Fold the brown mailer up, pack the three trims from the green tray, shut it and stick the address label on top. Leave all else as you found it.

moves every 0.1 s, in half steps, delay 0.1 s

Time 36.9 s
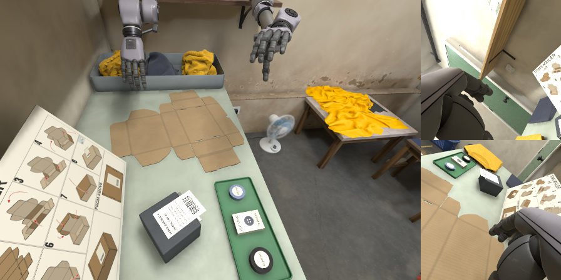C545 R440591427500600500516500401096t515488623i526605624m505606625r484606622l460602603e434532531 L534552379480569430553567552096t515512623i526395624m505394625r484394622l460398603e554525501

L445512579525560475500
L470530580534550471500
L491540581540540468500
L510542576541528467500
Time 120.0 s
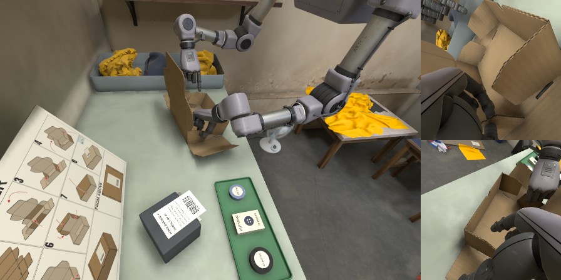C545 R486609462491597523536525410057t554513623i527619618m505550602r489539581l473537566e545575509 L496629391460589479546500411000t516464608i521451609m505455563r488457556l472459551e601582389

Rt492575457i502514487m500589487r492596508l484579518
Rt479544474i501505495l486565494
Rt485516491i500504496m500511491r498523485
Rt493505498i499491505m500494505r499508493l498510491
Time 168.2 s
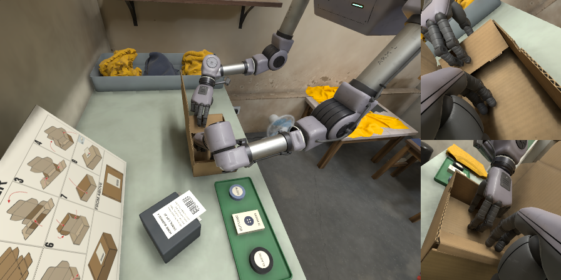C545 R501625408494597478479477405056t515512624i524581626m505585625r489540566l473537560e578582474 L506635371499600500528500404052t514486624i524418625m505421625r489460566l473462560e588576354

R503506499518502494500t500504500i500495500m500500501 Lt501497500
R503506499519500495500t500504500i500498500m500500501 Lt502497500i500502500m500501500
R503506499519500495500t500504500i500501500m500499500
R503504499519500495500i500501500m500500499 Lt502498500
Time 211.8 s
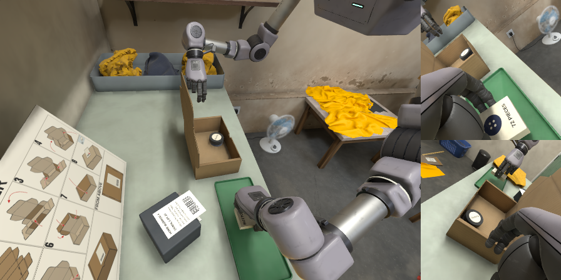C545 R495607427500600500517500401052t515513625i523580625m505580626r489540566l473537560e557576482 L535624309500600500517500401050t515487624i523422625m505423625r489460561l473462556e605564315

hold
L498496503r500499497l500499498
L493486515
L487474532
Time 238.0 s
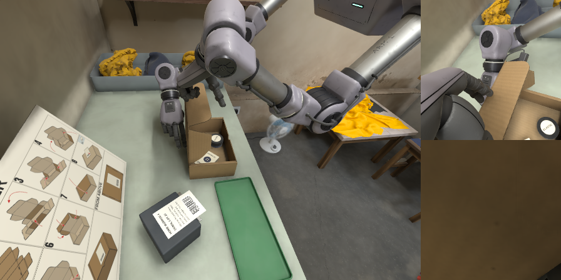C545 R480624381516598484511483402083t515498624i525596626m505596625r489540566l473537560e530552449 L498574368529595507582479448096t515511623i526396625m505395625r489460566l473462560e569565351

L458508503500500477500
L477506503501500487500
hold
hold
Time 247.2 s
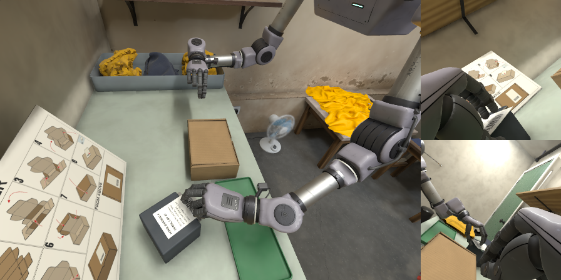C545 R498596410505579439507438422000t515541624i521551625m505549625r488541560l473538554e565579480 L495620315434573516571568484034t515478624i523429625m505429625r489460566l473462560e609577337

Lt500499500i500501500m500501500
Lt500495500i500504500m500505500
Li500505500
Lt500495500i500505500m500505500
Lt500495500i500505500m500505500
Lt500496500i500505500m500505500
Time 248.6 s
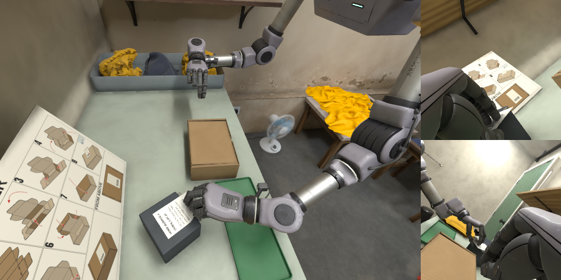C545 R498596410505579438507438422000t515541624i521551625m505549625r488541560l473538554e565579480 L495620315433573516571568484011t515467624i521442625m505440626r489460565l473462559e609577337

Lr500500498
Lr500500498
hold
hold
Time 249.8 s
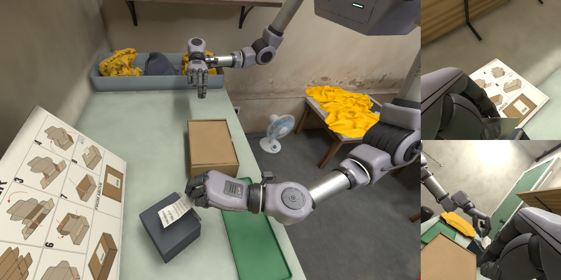C545 R498596410505579438507438422000t515541624i521551625m505549625r488541560l473538554e565579480 L495606315434573515571568484000t516458622i521446624m505445624r488459561l473461555e615576333

L464434536502504501500i500505498r500500498l500499498
L464440551501506503500t501491497i500506498m500504498r500499498
L488460570501512503500t501490496i499507498m500505498
L514478588502520501500t501489496
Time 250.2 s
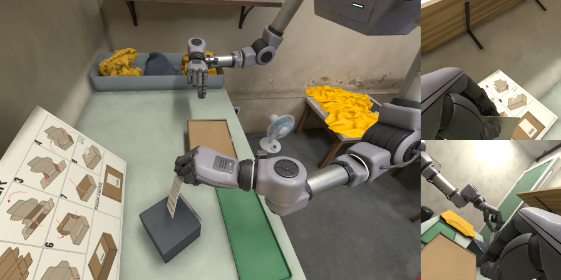C545 R498596410505579438507438422000t515541624i521551625m505549625r488541560l473538554e565579480 L488593323434573517571568482000t516457622i521446624m505446624r488458558l472460553e611575333

L533494595502526501500t501488495i499508497m500506497r500500499l500500499
L540498599502528504500t501487494i499509496m500506497
L540500599502528504500t502486494m500507497
L538498598502528504500r500499499
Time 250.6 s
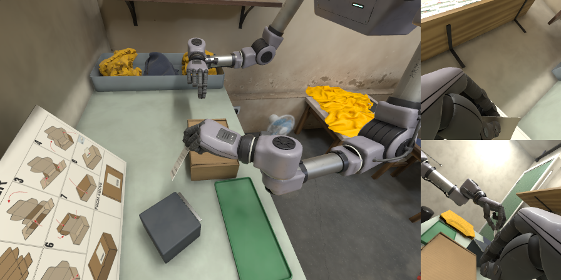C545 R498596410505579439507438422000t515541624i521551625m505549625r488541560l473538554e565579480 L494590343436572528566570472000t515457622i521446624m505447624r488458557l472460552e615578339

L539498597502528504500
L541500598503530502500l500499499
L539500594503528502500
L534500586502526504500
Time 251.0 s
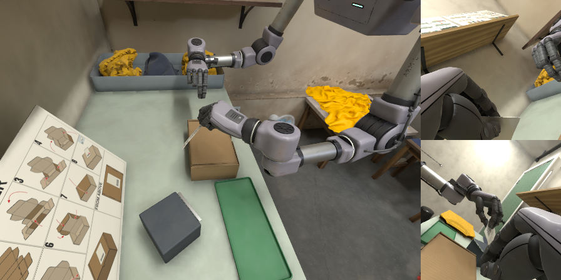C545 R498596410505579439507438422000t515541624i521551625m505549625r488541560l473538554e565579480 L502589365442570541557571460000t515457622i521447624m505447624r488457556l472460551e619581350

L529500572502522504500
L520500547502514501500
Rt501504499 L510500525502508501500
hold
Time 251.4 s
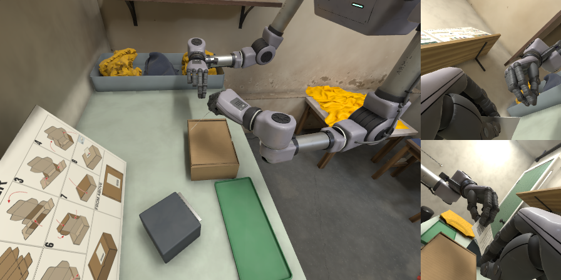C545 R498596410505579439507438422000t515541624i521551625m505549625r488541560l473538554e565579480 L508589380447569550550573453000t515457622i521447624m505447624r488457556l472459551e620582359

hold
Rt500503499
hold
L502514501501502498500
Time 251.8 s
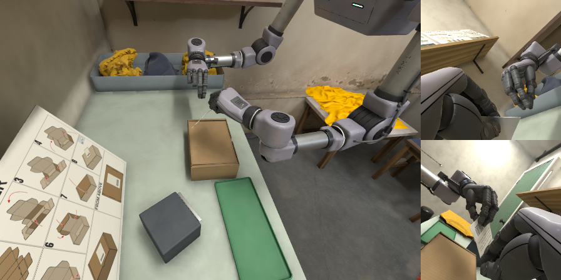C545 R498596410505579438507438422000t515541624i521551625m505549625r488541560l473538554e565579480 L509589381447568551549573453000t515457622i521447624m505447624r488457556l472459551e620582360

L501532503
L503542502498502499500
L507544500
R498508485 L511544497497500498500
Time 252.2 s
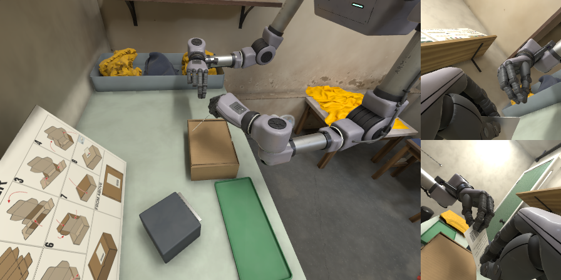C545 R498596410505579439507438422000t515541624i521551625m505549625r488541560l473538554e565579480 L509595382448568552549573452000t515457622i521447624m505447624r488457556l472459551e620583360

R493516465 L513538494496500495500
R488524443 L514536492494500494500
R485530428 L512534491494500494500
R490532428 L511532493496500495500
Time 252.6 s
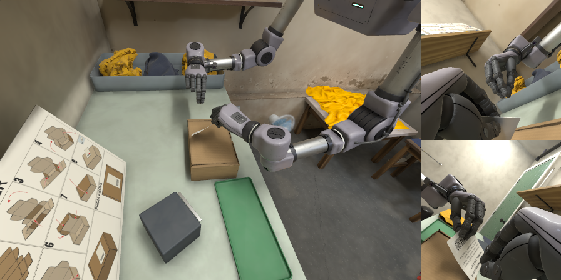C545 R496599403505579438506438422000t515541624i521551625m505549625r488541560l473538554e563578474 L512604381450571550550570450000t515457622i521447624m505447624r488457556l472459551e622582360

R495532431 L510532495496500495500
R502530436t501504499 L508528495495500497500
R504528439 L508526495495500497500
R506530448 L505518496
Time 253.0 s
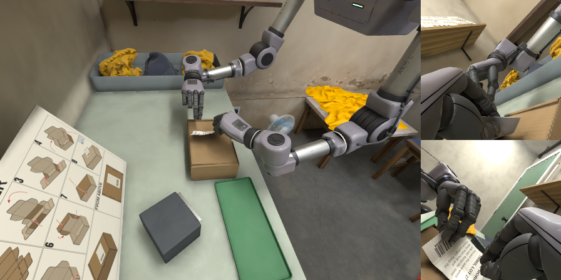C545 R495606388505579438507438422000t515541624i521551625m505549625r488541560l473538554e560577463 L514610379453574547553567448000t515457622i521447624m505447624r488457556l472459551e623582360

R506530459t500503499 L504508498
R504528474
R501526487
R501526494
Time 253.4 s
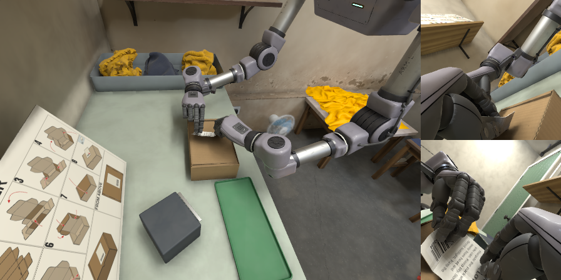C545 R496612379505579438507438422000t515541624i521551625m505549625r488541560l473538554e559575457 L515613379453575546553566447000t515457622i521447624m505447624r488457556l472459551e623582359

R500524496
R500526496 Li499510496
R501530494t502513496i499491497m500494497l500500501
R505526496t504525487i499483492m500487492l500501500
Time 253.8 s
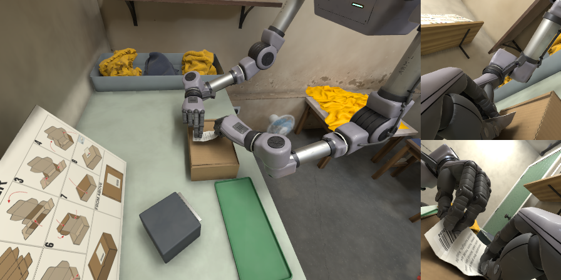C545 R496617378505578438507438422000t515544623i521553626m505550625r488541560l473538554e558574456 L515613379453575546553566447000t516457622i521446624m505448623r488457556l472459551e623582359

Rt503522489i498481492m500486492r500500499l500501499
Rt502515493i499483494m500489495
Rt502509496i499486495m500492497 Lt500485494i499511496m500504498
Rt501504498i499490496m500495498l500499500
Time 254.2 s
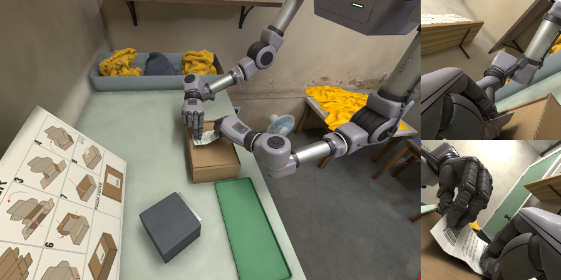C545 R495618377505578438507437422000t515548622i521554627m505549624r488541560l473539554e557574455 L515613379453575546553566447000t516458622i521446625m505449623r488457556l472459551e623582359

Rt501500500i499492497m500497499r500500501l500499501
Rr500500502l500499502
Rr500499503
Rl500500502
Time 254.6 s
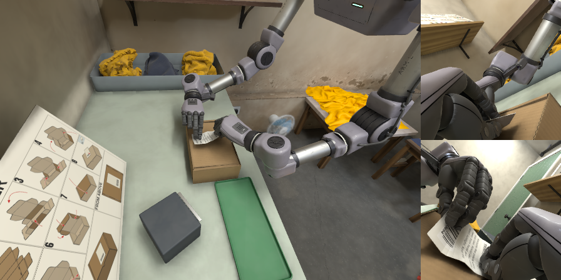C545 R495618377505578438507437422000t515547622i521553626m505548624r488541560l473538555e557574455 L515613379453575546553566447000t516458623i521446625m505449623r488457556l472459551e623582359

hold
L503500499
hold
hold
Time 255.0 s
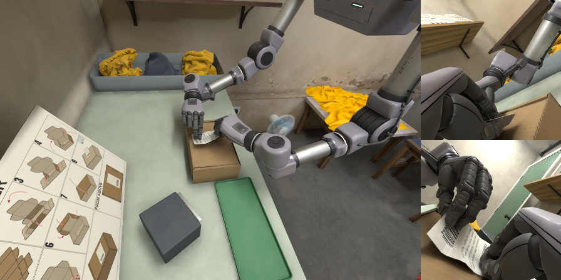C545 R495618377505578438507437422000t515546622i521553626m505548624r489540562l473538557e557574455 L515613379453575546553566447000t516458623i521446625m505449623r488457556l472459551e623582359

R508504491503496499500 Lt500491496i499507497m500502499
R514490485503494499500 Lt500498500i500501500m500501500
R529486487501494498500 Lt500501500i500499500m500499500
R541486494t501505499m500497499 Li500499500
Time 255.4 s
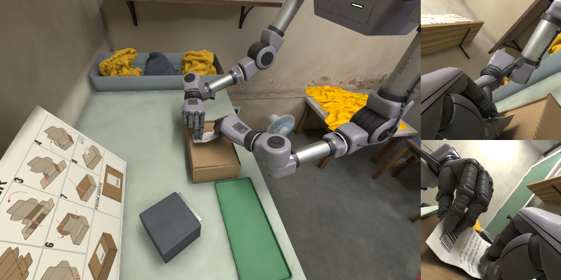C545 R497616376506579439509438422000t515542624i521550625m505548624r489540562l473538557e557574455 L515613379453575546553566447000t516459623i521446625m505448623r488457556l472459551e623582359

R532500501500498500500i500497498m500499499 Lt500501500i500499500m500499500
R518516504 L503498499t500501500i500499500m500498500
R508526502t501505499i500498499m500500499r500500501 L512496488t500503500i500496500m500496500
R506530501t501506498i500496498m500498499 L523492477t499508500i501491500m500490501r500502504l500502503
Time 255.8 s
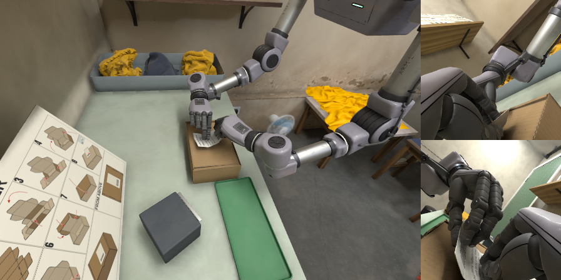C545 R503616376507578438510438422000t514544623i521551626m505549625r489540563l473538557e563576454 L515612378453575546553566447004t516464624i521443625m505447623r488457556l472459551e624582359

R507526500t501507497i499493497m500496497r500501500 L535486465t499511499i501487499m500488501r500501505l500501504
Rt502505498m500495497 L540480457t499513500m500490502r500501505l500501504
Rt501503499m500495498r500500499l500500499 L540466445t501511500i500496500m500495501r500501505l500501505
Rt501500500m500494498 L537454436t502505500i500501501r500501504
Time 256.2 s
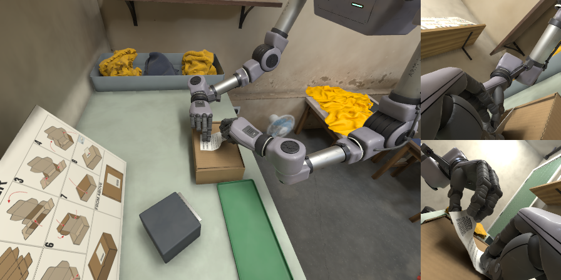C545 R503618375507578438510437423000t515548622i521554626m505551625r489541563l473538557e562576454 L522609370453575546553566447028t514476624i522431624m505434625r488458561l473461555e630581353

L531450434t500498501m500499500r500501504l500501504
R503514502m500494498l500500501 L531448434t500495500r500501502
R505500503 L532450435t500496500
R510488503 L529452441
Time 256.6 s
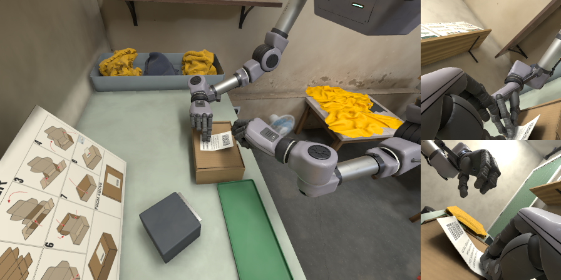C545 R503618375507578438510438423000t514547622i521553626m505550625r489541562l473538556e563576454 L529598356453575546553566447027t515475624i522433625m505433625r489460566l473462559e638575337

R524484507t501504499i500494498m500497498 L523464455
R537486508i500496498 L514474469
R544492508 L508488484
R545500506t502508498i500495498l500500499
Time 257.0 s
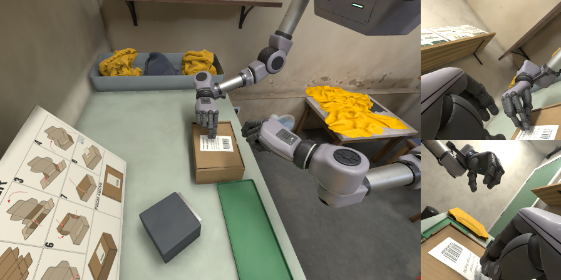C545 R509615377507579439510438422000t514543623i521550625m505548625r489541562l473538557e569578455 L533590347453575546553566447027t515474624i522433625m505433625r489460566l473462560e643567324

R532510505m500497498
R515520502
R504524500t501501500i500499499m500501500r500501498l500500498 L498500499
R502524501t501499500i500500499r500500499l500500499
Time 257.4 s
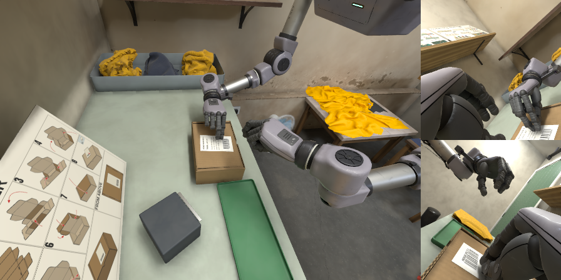C545 R515617377507579439509438422000t514544624i521551626m505549625r489541562l473538556e576579456 L534590347453575546553566447027t515474624i522433625m505433625r489460566l473462560e644567323

R502520501t500498500r500500501l500500501
Rt501509495i499491496m500493496
R504516498t501511494i499489495m500491495r500501500l500500501
Rt501511494i499488495m500489495r500500498l500500499
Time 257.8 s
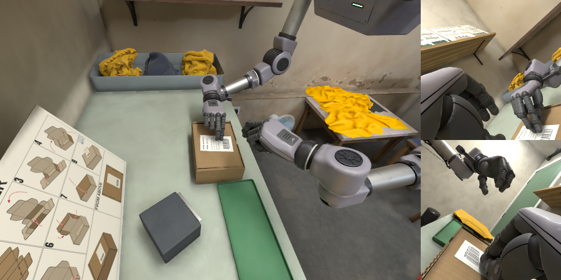C545 R515618378507578438510438422000t515547621i521553626m505551625r489541562l473538556e575579456 L533590347453575546553566447027t515474624i522433625m505433625r489460566l473462560e644567323

Rt501506497i499490496m500491497
Rt501501500i499494498m500494499
R503512499m500496499r500500501
R503498499t501502500l500500501
R498484499503498499500t501502500m500496498r500500502
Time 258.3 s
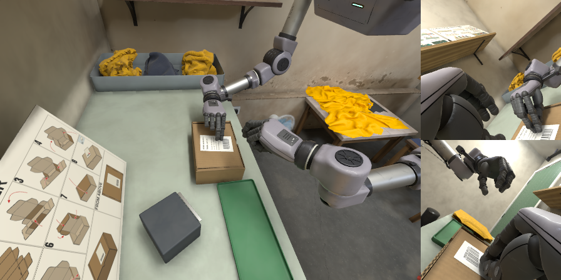C545 R515618377507578438510438423000t514546621i521552626m505549625r489541561l473538555e575579456 L533590346453575546553566447027t515474624i522433625m505433625r489460566l473462560e644567323

R475482492501492498500t501504500i500495498m500498498
R447486484502484497500t501507498m500498498
R433492480500480496500t502509498i500495498m500497498
R439498481499480497500m500497498r500500499
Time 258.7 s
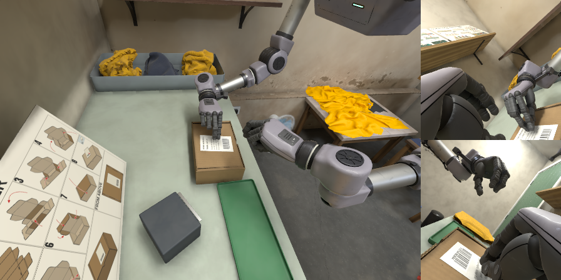C545 R510615376512579440514438422000t514543623i521551626m505549625r489541562l473538556e566577454 L534590347453575546553566447027t515474624i522433625m505433625r489460566l473462560e644567323

R461510488501486498500
R480520495t501505498i500496498m500498498
R494526499t501500500i500499500m500501500r500500499l500500499
R500526500t500499500r500500501l500500501
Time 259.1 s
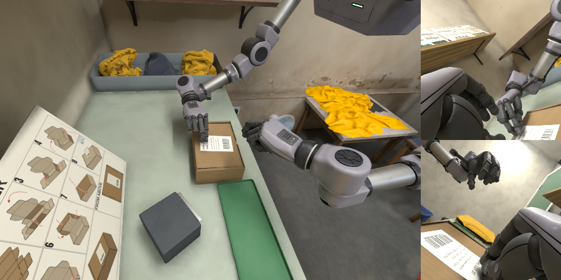C545 R501617373520578441520438424000t514544623i521551626m505549625r489541562l473538556e548568451 L533590346453575546553566447027t515474624i522433625m505433625r489460566l473462560e644567323

R501522498t500504498i499493497m500496498r500500501l500500501
R505516496t501508496i499486495m500489496r500500501l500500499
R508500498t500502499i499489496m500492497r500500499l500500499
R514486499503500499500t501500500i499491497m500494498
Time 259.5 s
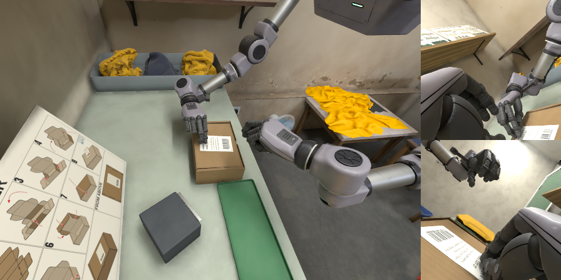C545 R500618373520578441521438425000t515548622i521554627m505551625r489541562l473538556e547567451 L533590347453575546553566447027t515474624i522433625m505433625r489460566l473462560e644567323

R538482502503496495500m500495498r500500501l500500501
R562486505503492490500t501505499i499494497m500498498r500500501
R577496505503492488500t501506499i499493498m500497498
R577500505502492489500t501508498i499493497
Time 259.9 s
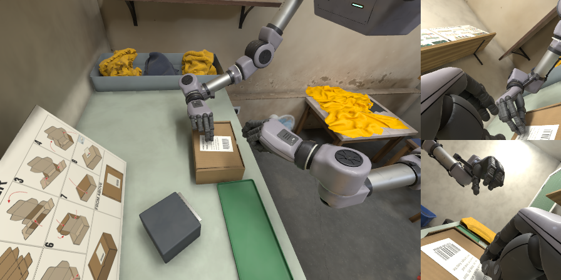C545 R507615373523579443521439424000t515544623i521552626m505548625r489541562l473538556e555572451 L533590346453575546553566447027t515474624i522433625m505433625r489460566l473462560e644567323

R555510503501494491500t501508497m500496497r500500499l500500499
R528518501500496496500t501505498i499493497m500497498
R510524499t501506498
R504526500t501502500i500497499m500499500r500500497l500501498
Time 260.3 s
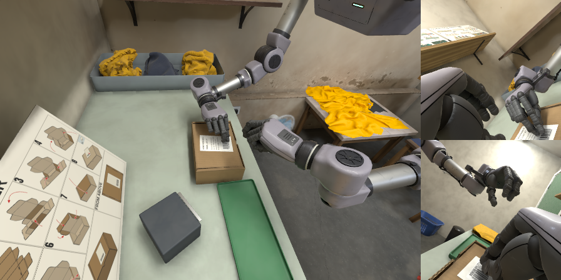C545 R520617374530578445520438424000t514544623i521551626m505549625r489541562l473538556e564575452 L534590346453575546553566447027t515474624i522433625m505433625r489460566l473462560e644567323

R503520502t500499500i500498499m500500499r500501498
R504518500503500499500t500502499i499493498m500495499r500501500l500500501
Rr500500502
Rt501502500i499491497m500494499r500499502
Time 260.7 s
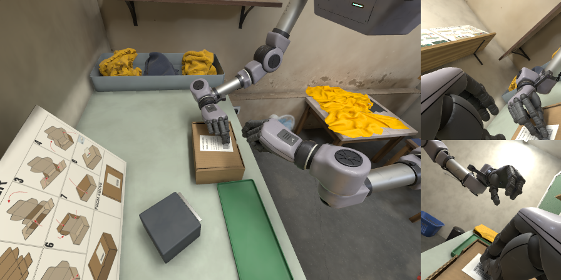C545 R520618374531577444521438425000t515546622i521553626m505551625r488541560l473539554e563575452 L533590347453575546553566447027t515474624i522433625m505433625r489460566l473462560e644567323

Rr500499502
hold
R504516500i499492497 Lt500502500i500497500m500497500
R504502505t500492501i500503500m500506501r500500501l500499501 Lt500506500i501494500m500494500
R503484511t500472503i502525502m500523502r500500502l500499503 Lt500509500i501491500m500491500
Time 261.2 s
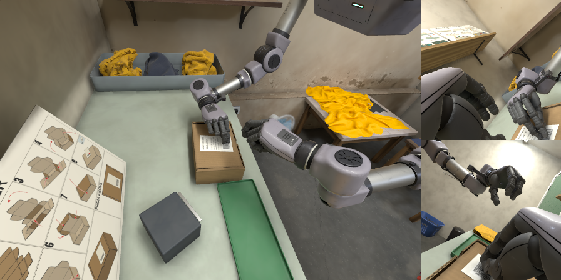C545 R520618374531577445521438424000t515546623i521554627m505550625r489540563l473538556e564575452 L533590346453575546553566447029t515475624i522431625m505431625r489460566l473462560e644567323

R502462520t500465503i503532500m500539500r500500503l500499503 Lt500510500i501489500m500490500
R496450530t500461500i503529498m500531499 Lt500511500i501489500m500489500
R493448550t500470497i502516497m500519498l500500501 Lt500511500i501489500m500489500
R490450566t500488498 Lt500511500i501490500m500489500
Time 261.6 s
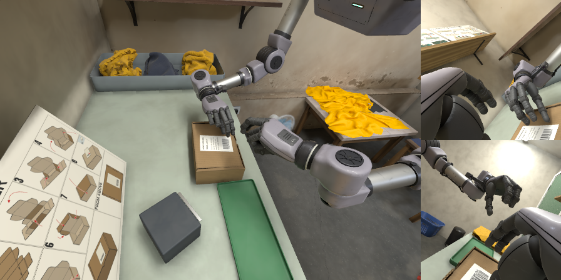C545 R520610379531578446521439424063t515508625i524586626m505587626r489540566l473537559e567577454 L534590346453575546553566447055t515488624i524418625m505418625r489460566l473462560e644567323

R490454574t500499500 Lm500493500
R491454576i500501500
R491452576
R489452575
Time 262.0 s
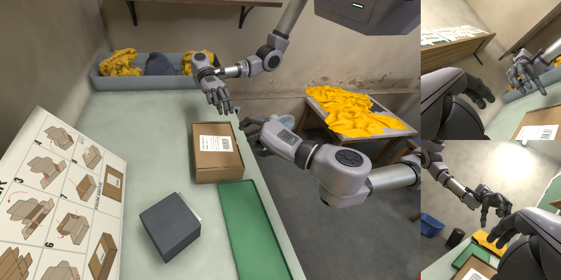C545 R518600395530578446521439424074t515502624i524590625m505591625r489540566l473537559e568579464 L534590346453575546553566447072t515497624i524410625m505410625r489460566l473462560e644567323

R489454575
R490456574
R490456574
R491462565
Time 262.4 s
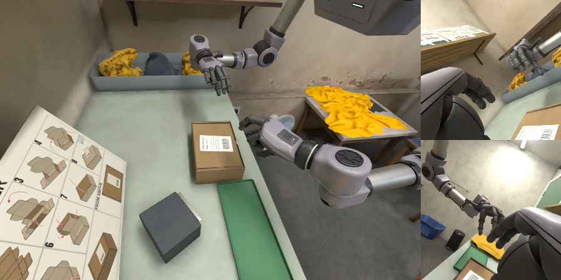C545 R516590412530578446520439424074t515502625i524590625m505591625r489540566l473537559e566579477 L534590346453575546553566447072t515497624i524410625m505409625r489460566l473462560e644567323

R493470550
R496480530
R499490513
hold
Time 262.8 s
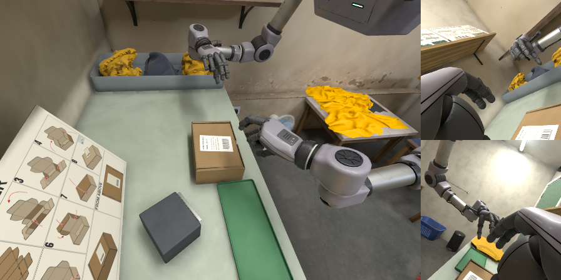C545 R514584421531578446521439424074t515502625i524590625m505591625r489540566l473537559e564578486 L534590347453575546553566447072t515497624i524410625m505409625r489460566l473462560e644567323

hold
hold
hold
hold
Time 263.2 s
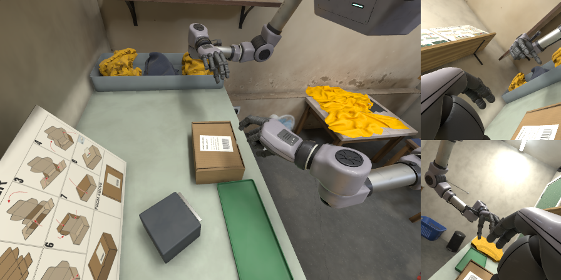C545 R514584421531578446521439424074t515502625i524590625m505591625r489540566l473537559e564578487 L534590346453575546553566447072t515497624i524410625m505409625r489460566l473462560e644567323

hold
hold
hold
hold
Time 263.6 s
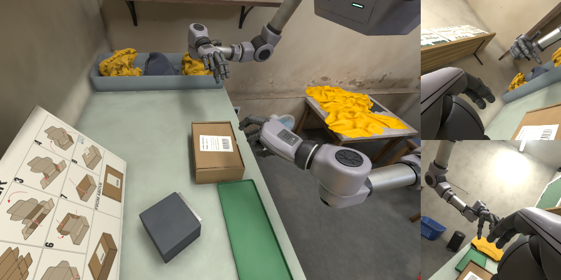C545 R514584421531578446521439424074t515502625i524590625m505591625r489540566l473537559e564578487 L534590346453575546553566447072t515497624i524410625m505409625r489460566l473462560e644567323

done
